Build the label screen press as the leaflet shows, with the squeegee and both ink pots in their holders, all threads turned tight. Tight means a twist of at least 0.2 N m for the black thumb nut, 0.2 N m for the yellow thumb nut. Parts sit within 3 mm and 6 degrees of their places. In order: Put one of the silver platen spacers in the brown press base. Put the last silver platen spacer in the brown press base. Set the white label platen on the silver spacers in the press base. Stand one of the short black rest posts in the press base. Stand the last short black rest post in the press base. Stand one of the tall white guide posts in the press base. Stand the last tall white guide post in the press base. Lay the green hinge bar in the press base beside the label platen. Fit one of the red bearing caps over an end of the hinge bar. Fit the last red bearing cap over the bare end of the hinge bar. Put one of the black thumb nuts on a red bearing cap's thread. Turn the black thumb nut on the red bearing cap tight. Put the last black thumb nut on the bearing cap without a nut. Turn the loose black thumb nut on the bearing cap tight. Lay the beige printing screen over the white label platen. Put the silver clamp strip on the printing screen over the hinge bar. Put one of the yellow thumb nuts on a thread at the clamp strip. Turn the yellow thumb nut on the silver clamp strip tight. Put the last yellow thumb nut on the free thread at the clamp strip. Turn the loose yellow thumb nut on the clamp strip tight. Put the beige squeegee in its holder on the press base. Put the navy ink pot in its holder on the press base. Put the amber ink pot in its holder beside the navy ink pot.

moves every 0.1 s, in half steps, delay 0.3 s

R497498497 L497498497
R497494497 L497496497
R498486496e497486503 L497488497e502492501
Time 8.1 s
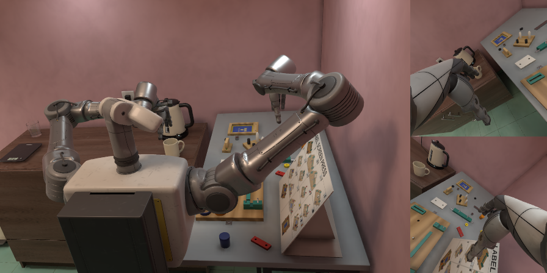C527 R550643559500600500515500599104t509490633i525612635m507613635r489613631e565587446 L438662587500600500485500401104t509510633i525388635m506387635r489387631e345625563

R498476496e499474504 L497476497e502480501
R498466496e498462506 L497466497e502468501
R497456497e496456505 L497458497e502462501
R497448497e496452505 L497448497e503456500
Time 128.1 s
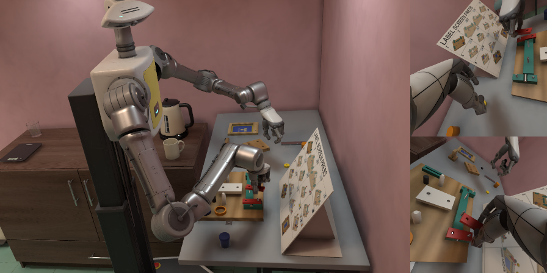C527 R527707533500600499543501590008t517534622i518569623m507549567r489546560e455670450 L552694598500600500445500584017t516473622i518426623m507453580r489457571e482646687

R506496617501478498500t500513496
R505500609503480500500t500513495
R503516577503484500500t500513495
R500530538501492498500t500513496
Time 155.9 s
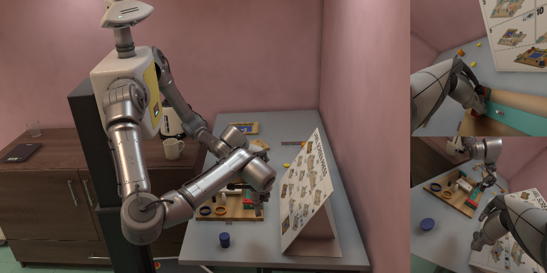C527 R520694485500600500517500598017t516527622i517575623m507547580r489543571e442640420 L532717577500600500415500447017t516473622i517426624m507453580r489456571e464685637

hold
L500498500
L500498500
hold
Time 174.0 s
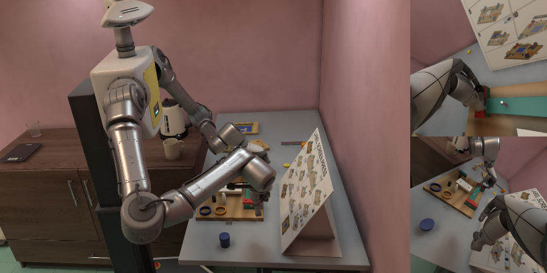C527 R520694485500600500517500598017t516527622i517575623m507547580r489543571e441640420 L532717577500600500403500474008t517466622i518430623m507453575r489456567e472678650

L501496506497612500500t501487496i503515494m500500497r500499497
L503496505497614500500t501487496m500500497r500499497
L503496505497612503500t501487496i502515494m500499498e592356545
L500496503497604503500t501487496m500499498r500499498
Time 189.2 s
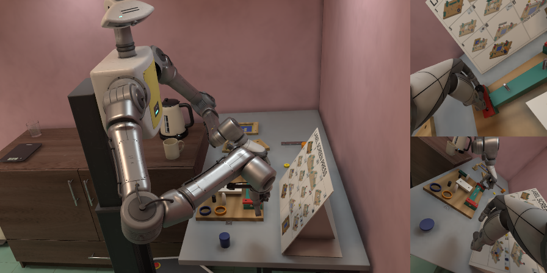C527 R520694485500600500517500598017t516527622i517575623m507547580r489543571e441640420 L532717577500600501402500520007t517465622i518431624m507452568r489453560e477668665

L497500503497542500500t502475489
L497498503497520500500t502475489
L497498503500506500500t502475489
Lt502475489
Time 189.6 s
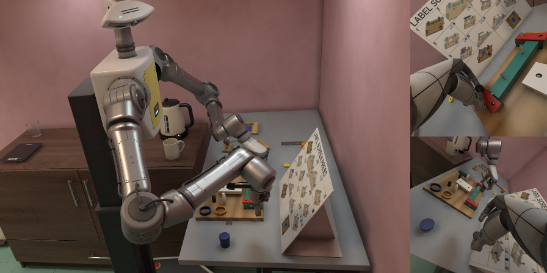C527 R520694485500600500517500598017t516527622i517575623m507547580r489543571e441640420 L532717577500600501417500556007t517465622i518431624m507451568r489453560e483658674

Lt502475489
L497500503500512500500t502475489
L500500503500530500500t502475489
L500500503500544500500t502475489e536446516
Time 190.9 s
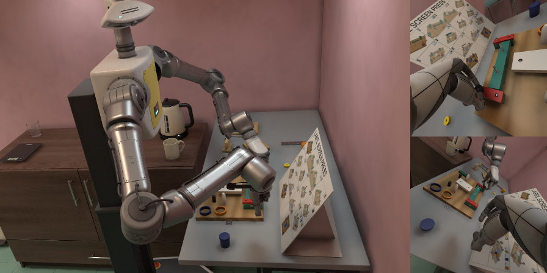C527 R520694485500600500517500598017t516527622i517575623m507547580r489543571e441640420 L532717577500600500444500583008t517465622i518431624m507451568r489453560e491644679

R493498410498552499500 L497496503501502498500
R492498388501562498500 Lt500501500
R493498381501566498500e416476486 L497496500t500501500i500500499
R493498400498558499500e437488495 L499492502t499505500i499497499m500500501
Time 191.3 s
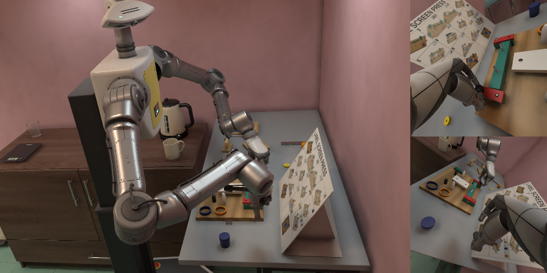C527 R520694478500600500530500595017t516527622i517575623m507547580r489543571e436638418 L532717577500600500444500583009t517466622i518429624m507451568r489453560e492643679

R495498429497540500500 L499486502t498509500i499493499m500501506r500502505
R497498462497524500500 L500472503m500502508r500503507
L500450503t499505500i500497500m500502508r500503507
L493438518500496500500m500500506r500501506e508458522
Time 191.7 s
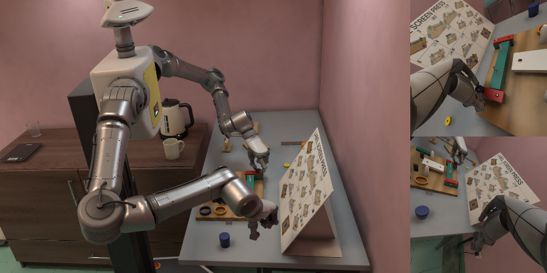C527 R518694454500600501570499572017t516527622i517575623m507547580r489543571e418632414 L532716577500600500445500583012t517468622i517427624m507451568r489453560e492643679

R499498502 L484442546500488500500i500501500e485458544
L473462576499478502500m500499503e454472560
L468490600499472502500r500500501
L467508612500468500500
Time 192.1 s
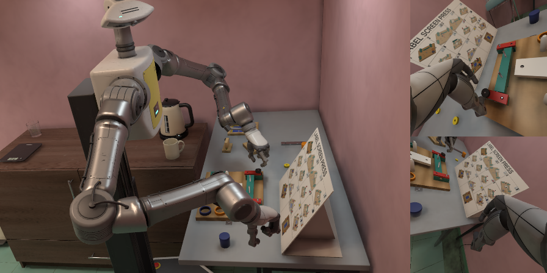C527 R519694449500600500577500564017t516527622i517575623m507547580r489543571e415632414 L532707578501600500444500583022t515476622i517421624m507454577r489457569e493637682

L465516613500468500500
L465516613500468500500
L465516613500468500500e408472554
L465516613502468501500e413464548
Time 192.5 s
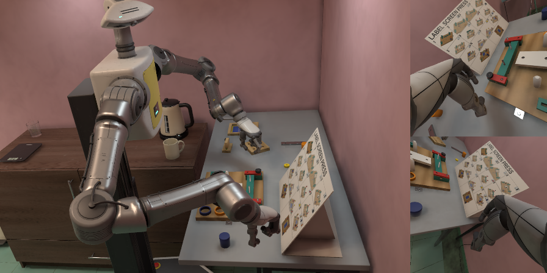C527 R518694449500600500577500564017t516527622i517575623m507547580r489543571e415632414 L526703598500600500428500570022t515476622i517422624m507453580r489456571e478633697

L465516613503466500500e416462540
L464514612501466498500
L464514612500468500500
L467514612500468500500
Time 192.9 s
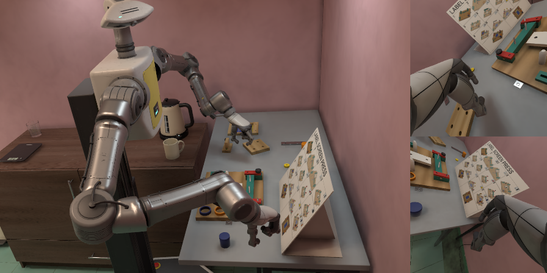C527 R518694449500600500577500564017t516527622i517575623m507547580r489543571e416632414 L519706623500600500414500551022t515476622i517422624m507453580r489456571e458627710

L467514612500468500500
L467516612500468500500
L465514610501468498500e450460508
L465516608503468500500
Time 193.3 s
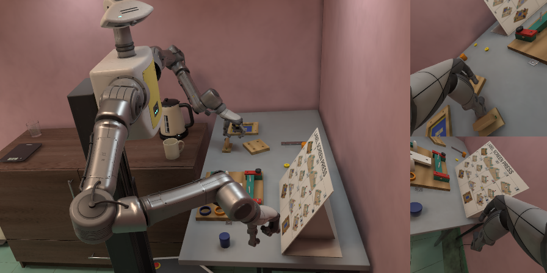C527 R518694449500600500577500564017t516527622i517575623m507547580r489543571e416632414 L512709647500600499404500528022t515476622i517422624m507453580r489456571e440617716

R497498500 L469522603502470501500
L475532580500476500500
L484542546501486498500
L493542518501494498500
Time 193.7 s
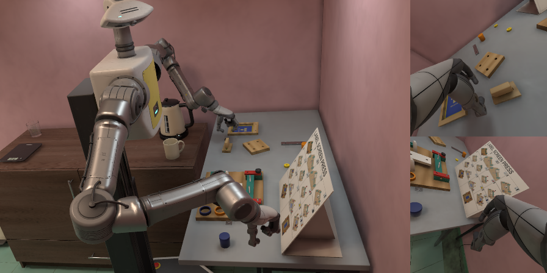C527 R518694449500600500577500564017t516527622i517575623m507547580r489543571e416632414 L505712672500600500400500503022t515476622i517422624m507453580r489456571e428608719

L499530504
L500514500
hold
hold
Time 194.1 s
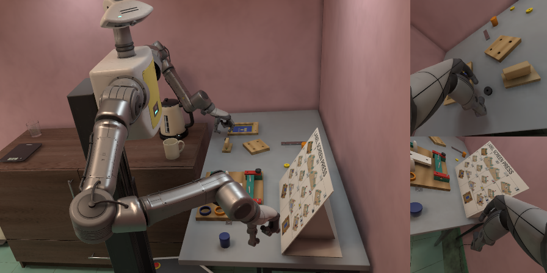C527 R518694449500600499577500564017t516527622i517575623m507547580r489543571e416632414 L501721683500600500400500491022t515476622i517422624m507453580r489456571e422612718

hold
hold
hold
L498500499
hold
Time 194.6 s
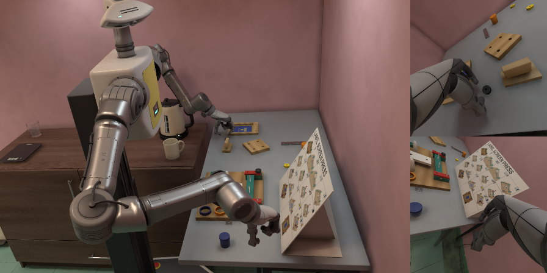C527 R518694449500600499577500564017t516527622i517575623m507547580r489543571e416632414 L502723683501600500400501491022t515476622i517422624m507453580r489456571e421615718

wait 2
L501506496t500499500i500502500
L506516492t500495499i501505499m500500498r500500499
L508526491t500499500i500501500m500501500r500500501
L508532491r500500501
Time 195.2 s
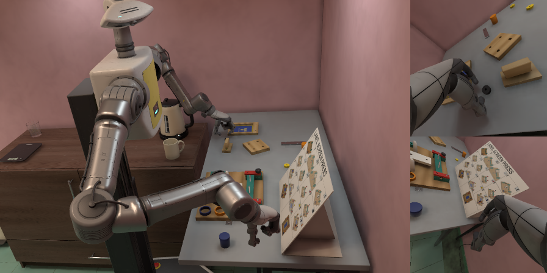C527 R518694449500600499577500564017t516527622i517575623m507547580r489543571e416632414 L502723683501600500400501491022t515476622i517422624m507453580r489456571e421615718

L504526495502500501500m500500501e512524494
L498518499
L499506502500500500500
L497502500
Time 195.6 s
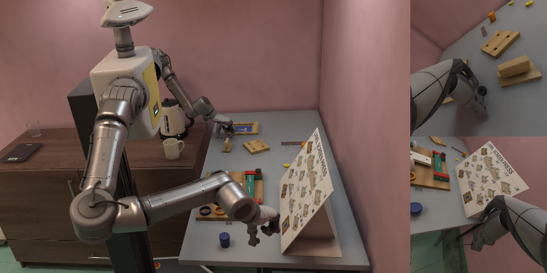C527 R518694449500600499577500564017t516527622i517575623m507547580r489543571e416632414 L504728682500600500400500491019t516474622i517424623m507453580r489457572e422622716

hold
hold
Lt500498500i500501500
Lt501495500i501505500
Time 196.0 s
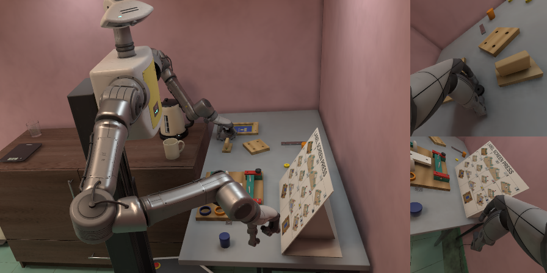C527 R518694449500600499577500564017t516527622i517575623m507547580r489543571e416632414 L504731682500600500400500491020t516475622i517424623m507453580r489456572e423623716

hold
Lt501495500i501504500
Lt501495500i500504500
Li500504500
Lt500499500i500501500
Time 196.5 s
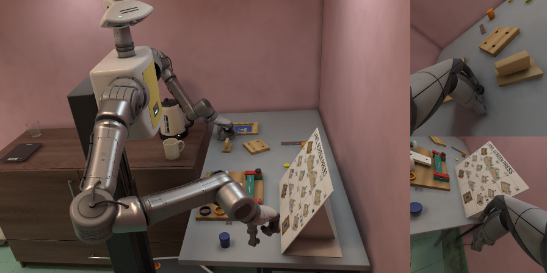C527 R518694449500600499577500564017t516527622i517575623m507547580r489543571e416632414 L504731681500600500400500491015t516471622i518427623m507453580r489456572e423623716

Lt500497499i500503499m500500499r500500498
L497500500t500494498i501506498m500500496r500500497
Lt500493498i501507498r500500497
L498498499t500492498i501508498m500500496r500500497
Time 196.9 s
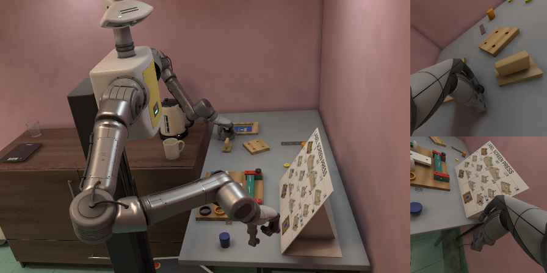C527 R518694449500600499577500564017t516527622i517575623m507547580r489543571e416632414 L504731681500600500400500491011t517468622i518429623m507453580r489456572e423623716

L498488499t500495499i501505499m500500497r500500497
L498474499t500497499i501503499m500500497r500500497
L498454499m500500497r500500497
L500436490500504500500r500499498
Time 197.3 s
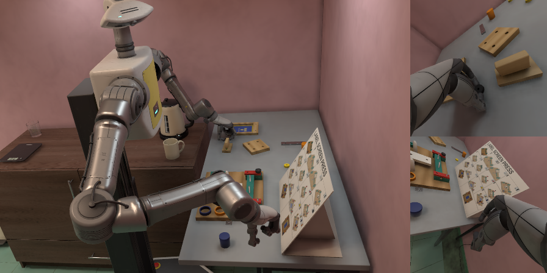C527 R518694449500600499577500564017t516527622i517575623m507547580r489543571e416632414 L504731681500600500400500491009t517467622i518430623m507453576r489456568e423623716

L504428467500510500500t500497500
L508434439500518500500
L512456412500526500500t500497499i500503499e537488502
L514478393500530500500t500496499e544522497
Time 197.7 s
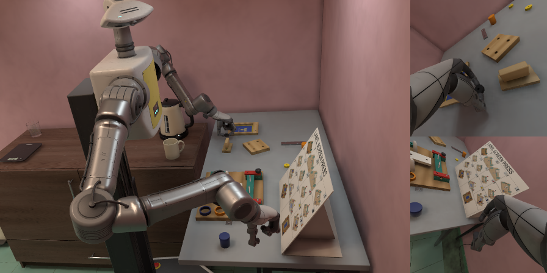C527 R518694449500600499577500564017t516527622i517575623m507547580r489543571e416632414 L504722680500600500400500492010t517468622i518429623m507453572r489456564e424615718

L516490384500532500500t500496499
L516494384499534502500t500497499
L515494386499534502500t500497499
L513494385498534499500t500496499i501504499
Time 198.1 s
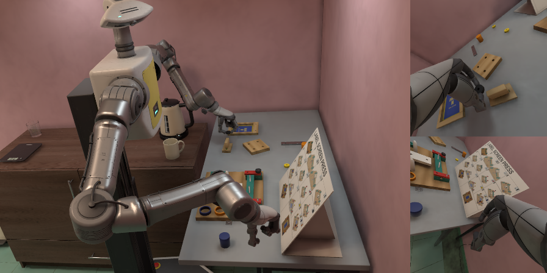C527 R518694449500600499577500564017t516527622i517575623m507547580r489543571e416632414 L506712662500600501400500510010t517468622i518430623m507453572r489455564e431612718

L514492383498534499500t500495499i501505498m500499499r500499499e572552471
L516492384500534500500t500494499i501506498m500499498r500499498
L516494384499534502500t500493498m500499497r500499498
L516494384499534502500t500494498r500499498
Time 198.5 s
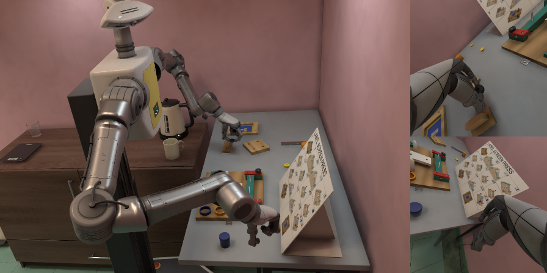C527 R518694449500600499577501564017t516527622i517575623m507547580r489543571e416632414 L510711637500600501406500535010t517468622i518430623m507453572r489455564e443625714

L516492384498534499500t500494498i501506498m500500498
L515494386498532499500t500493498i501507497r500499499e591534437
L513494385499534502500t500493498
L515492386499534502500t500493498i501508497r500500499
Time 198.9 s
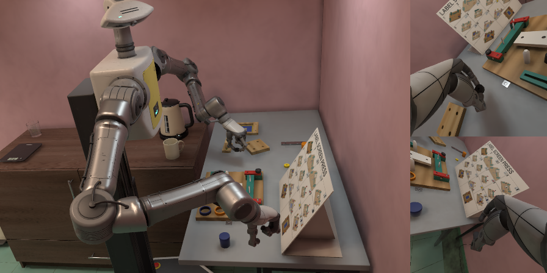C527 R518694449500600499577501564017t516527622i517575623m507547580r489543571e416632414 L513710611500600501419499558010t517467622i518430623m507452569r489454562e461636705

L515492386498534499500t500492498
L516492384498534499500t500492498
L515494386499532502500t500492498e590496408
L515492386499532502500t500493498e586486402
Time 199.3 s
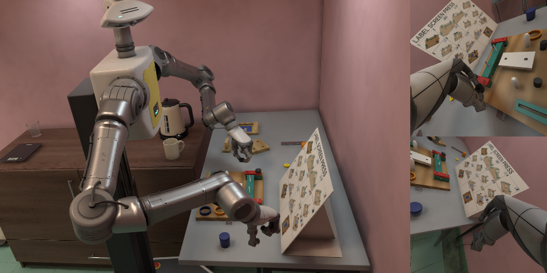C527 R518694449500600499577501564017t516527622i517575623m507547580r489543571e416632414 L517709586500600501436499577010t517467622i518430623m507452568r489453561e481643689

L515492386498534499500t500493498e580480397
L515492386498534499500t500493498
L515494386497532500500t500493498
L514496393497530500500t500493498
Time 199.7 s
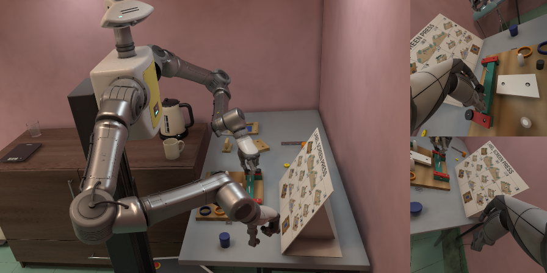C527 R518694449500600499577500564017t516527622i517575623m507547580r489543571e416632414 L521708560500600501458499591010t517467622i518430623m507452568r489453560e500643669

L511512419497524500500t500493498
L507528449498516499500t500493498
L502528478t500493498
L498518496t500493498
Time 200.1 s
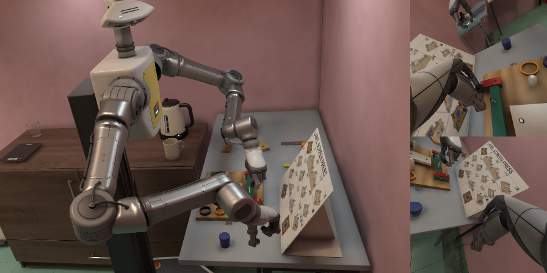C527 R518694449500600499577500564017t516527622i517575623m507547580r489543571e415632414 L524708534500600501481499598010t517467622i518430623m507452568r489453560e514637645

Lt500494498i501506498
L497502503t499496499i500504499
L499500502500500500500t499497499i500503499m500500502r500501502
L499498502t499497499m500500503r500501503
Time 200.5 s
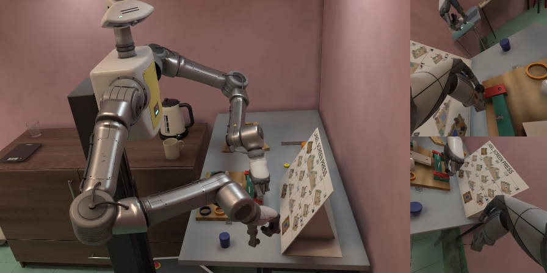C527 R518694449500600500577500564017t516527622i517575623m507547580r489543571e415632414 L525713527500600501489499599010t517467622i518430623m507452568r489453560e516638636

Lt499497499
Lt499496499
Lt499496499m500501501r500500501
L496498505t499496499
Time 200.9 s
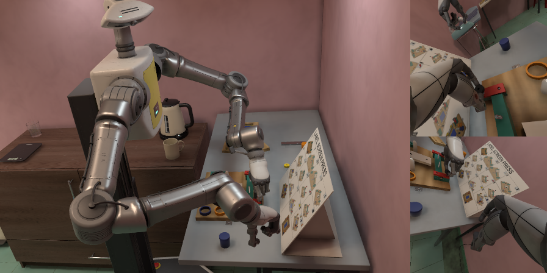C527 R518694449500600500577500564017t516527622i517575623m507547580r489543571e415632414 L525714527500600501489499599011t517468622i518430623m507452570r489454562e516638636

L498498506t499496499
Lt499496499
Lt499496499
Lt499496499
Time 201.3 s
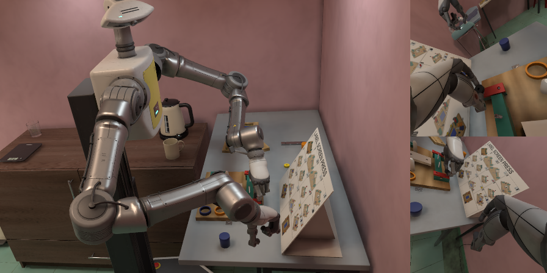C527 R518694449500600500577500564017t516527622i517575623m507547580r489543571e415632414 L525714527500600501489500599010t517468622i518430623m507453572r489454564e516638636

Lt499496499
Lt499496499e496510499
L497498500t499496499e479538504
Lt499496499e463562504
Lt499496499i501504499e455570502
Lt499496499e448572497
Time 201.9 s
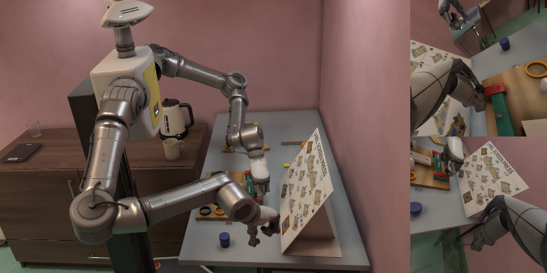C527 R518694449500600500577500564017t516527622i517575623m507547580r489543571e415632414 L525714528500600501489499599010t517468622i518430623m507453572r489454564e515639637

Lt499495499i501505498e448568491
Lt499496500i501504499e466544491
Lt499496499
Lt499496499i500503499
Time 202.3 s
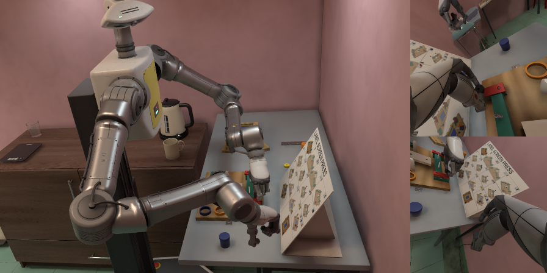C527 R518694449500600500577500564017t516527622i517575623m507547580r489543571e415632414 L525713527500600500489500599010t517468622i518430623m507453572r489454564e506653638

Lt499496499
L497498503t499496499
L497498503t499496499
L500502503t499496499
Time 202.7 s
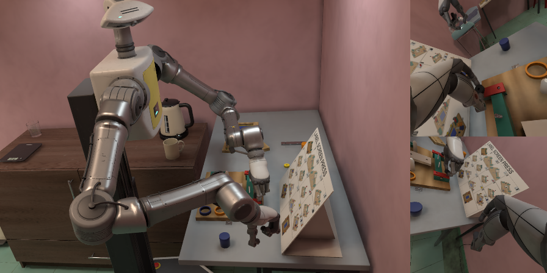C527 R518694449500600500577500564017t516527622i517575623m507547580r489543571e416632414 L525714527500600501489500599010t517468622i518430623m507453572r489454564e501659637

L502506501498500499500t499496499i501504499
L500508500t499496499
L499508502t499496499
L497510503t499496499
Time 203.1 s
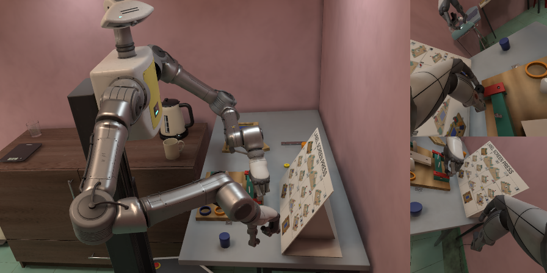C527 R518694449500600500577500564017t516527622i517575623m507547580r489543571e415632414 L525714528500600501489499599010t517468622i518430623m507453572r489454564e501659637

L497508503t499496499
Lt499496499
Lt499496499
Lt499497499
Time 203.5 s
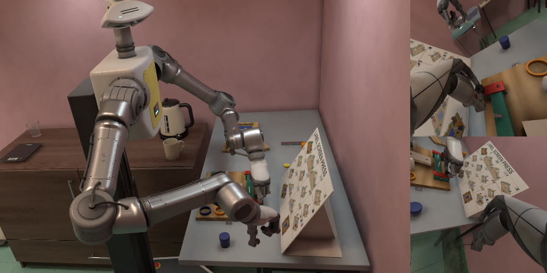C527 R518694449500600500577500564017t516527622i517575623m507547580r489543571e415632414 L525716527501600500489500599010t517468622i518430623m507453572r489454564e500660637

Lt499497499
L499500502500506500500t499495499i501506498
L499498502500524500500t499494498i501507497m500499499r500500499
L496496502500546500500t499494498m500499498r500499498
L496498502500564500500t499493498i501508497m500499497r500499497
